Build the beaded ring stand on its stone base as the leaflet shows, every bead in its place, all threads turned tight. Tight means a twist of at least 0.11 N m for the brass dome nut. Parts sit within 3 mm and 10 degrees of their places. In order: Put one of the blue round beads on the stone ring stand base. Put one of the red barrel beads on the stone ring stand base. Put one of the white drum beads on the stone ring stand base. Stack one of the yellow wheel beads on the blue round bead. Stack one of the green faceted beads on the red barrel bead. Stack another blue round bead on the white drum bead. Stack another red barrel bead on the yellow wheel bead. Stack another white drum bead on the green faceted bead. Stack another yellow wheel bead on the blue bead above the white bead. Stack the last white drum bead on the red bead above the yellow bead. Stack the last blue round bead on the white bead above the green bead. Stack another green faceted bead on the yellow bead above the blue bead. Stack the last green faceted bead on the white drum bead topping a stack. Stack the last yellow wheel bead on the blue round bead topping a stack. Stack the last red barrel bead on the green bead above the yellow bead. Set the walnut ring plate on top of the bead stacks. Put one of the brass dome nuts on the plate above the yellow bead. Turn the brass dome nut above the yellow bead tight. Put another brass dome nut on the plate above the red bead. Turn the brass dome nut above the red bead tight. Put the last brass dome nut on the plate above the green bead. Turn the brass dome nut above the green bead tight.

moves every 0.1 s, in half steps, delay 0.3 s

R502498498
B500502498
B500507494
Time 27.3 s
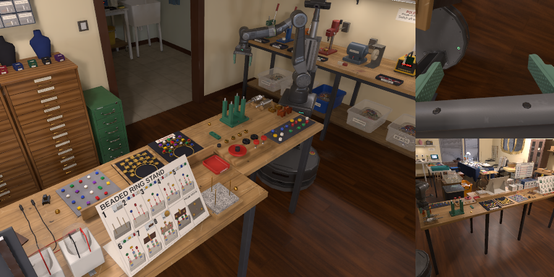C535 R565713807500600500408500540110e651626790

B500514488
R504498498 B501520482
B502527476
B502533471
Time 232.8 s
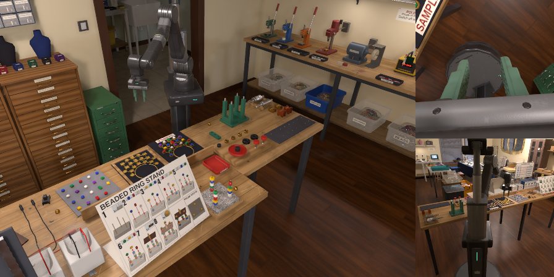C535 R399712649500600500401500511040e437607720

B509481507
B507486505
B504491503
B502496502
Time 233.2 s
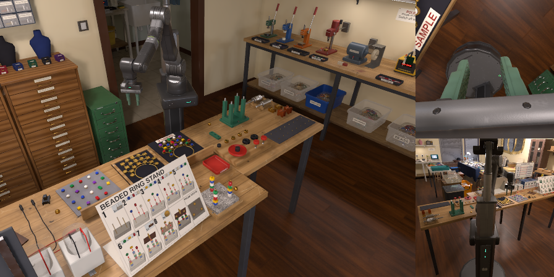C535 R394712640500600500400500509040e430607712

B501497501
B503493502
B506488504
B509482507
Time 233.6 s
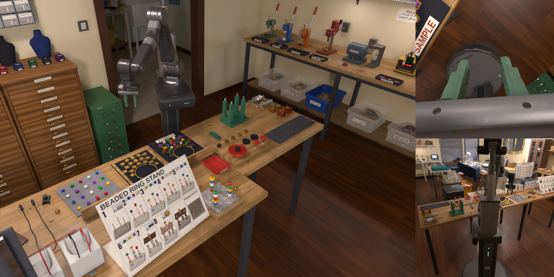C535 R393712638500600500400500508040e428607709

B511477508
B513472510
B515468512
B517463513
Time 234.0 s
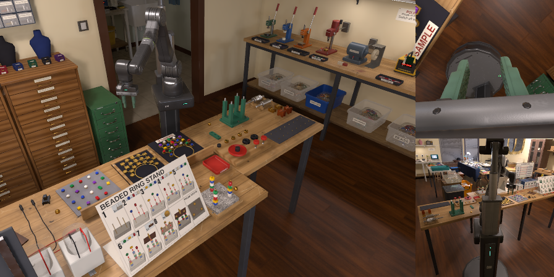C535 R390712632500600500400500506040e423607703

B519459514
B522455516
B524451517
B525448519
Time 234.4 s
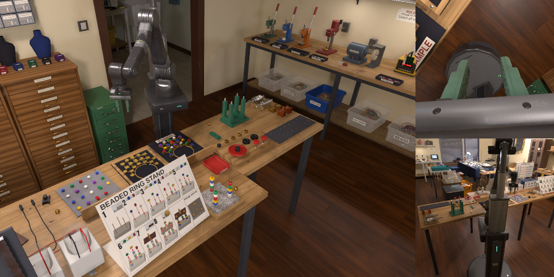C535 R383712619500600500400500502040e413607691

B526445520
B528442520
B529440521
B530439522
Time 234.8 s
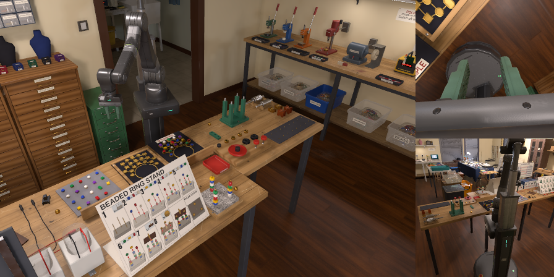C535 R374712599500600500400500497040e399607672

B530437523
B531436523
B531436523
B531436523
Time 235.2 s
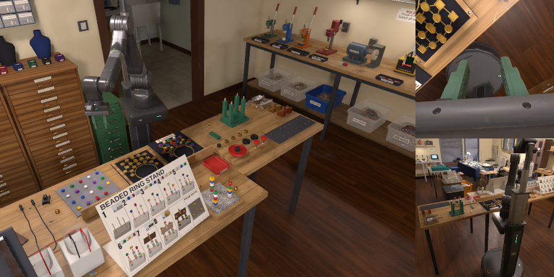C535 R364712574500600500400500490040e385607648

B531436523
B531436522
B531437522
B530439522
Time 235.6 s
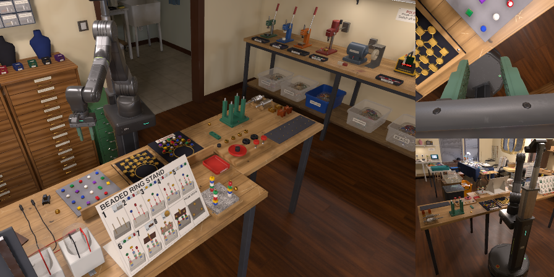C535 R356712547500600500401500483040e371607622

B528442521
B527444520
B526447519
B524450518
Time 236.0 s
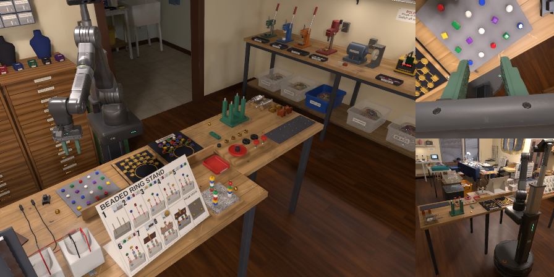C535 R349712520500600500403500476040e360607597

B522453516
B520457515
B518461514
B516466512
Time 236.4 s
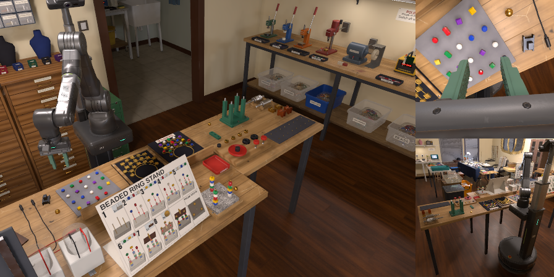C535 R345712495500600500405500470040e352607575

B514470511
B512475509
B509480507
B507486505
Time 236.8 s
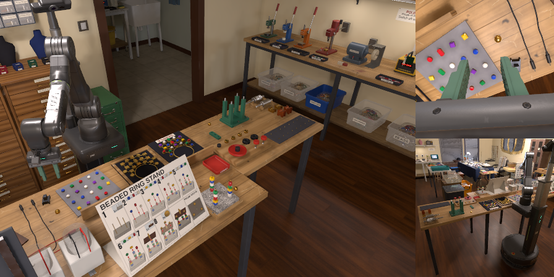C535 R344712481500600500406500467040e347607560

B505491503
B502496502
hold
hold
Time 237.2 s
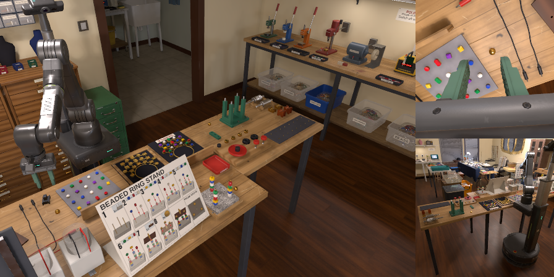C535 R343712474500600500406500465040e345607554

hold
hold
R481514492500502500500
R458530479500506500500
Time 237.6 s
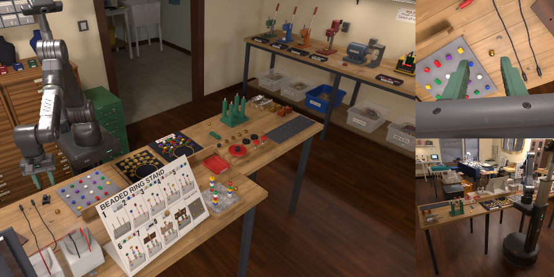C535 R343712473500600500406500465040e345607553

R437546467500510500500
R424556460500512500500
R418560457498512500500
R416560457498512502500
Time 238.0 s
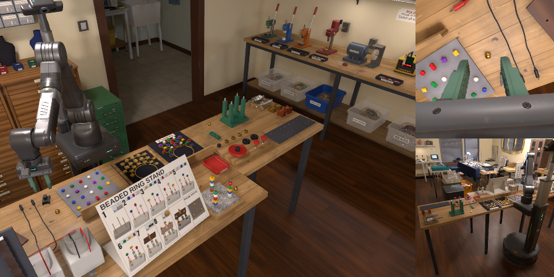C535 R337717470500600500405500468040e342610546

R416560457498512502500
R418562457500512500500
R418562457500512500500
R422558458498512502500
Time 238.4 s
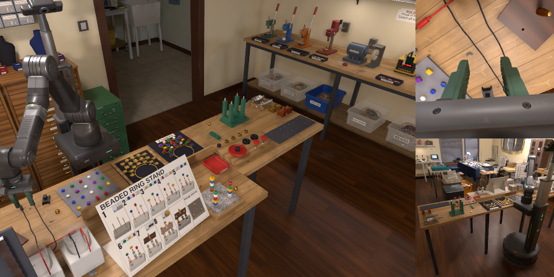C535 R318731459500600500403500477040e334621532

R435548465498510502500
R452534477498508500500
R473516489
hold
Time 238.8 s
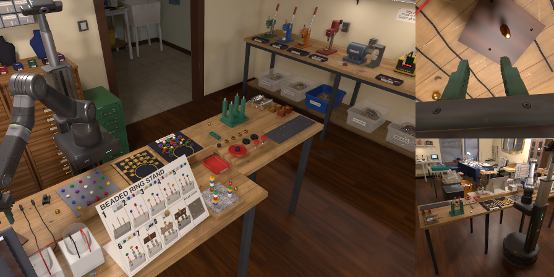C535 R299746449500600500401500486040e325634520

R500498502500500502500
hold
R502498502
hold
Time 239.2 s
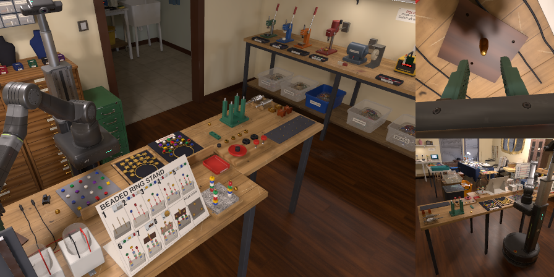C535 R296748447500600500401500488040e323637518

hold
hold
R500496504
hold
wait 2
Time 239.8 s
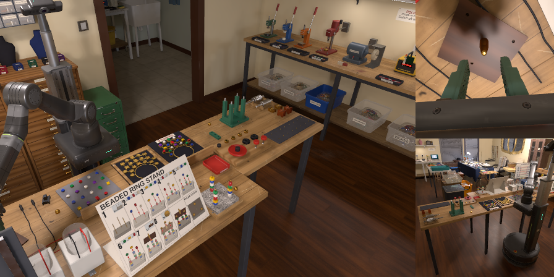C535 R296748447500600500401500488040e323637519

R501522494
R501546488
R501562490
R502562498
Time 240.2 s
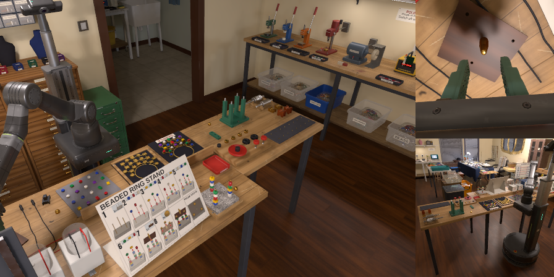C535 R296750446500600500401500488040e323638517

R502550502
R500532504498500500468
R500514504
R500504504500500500500
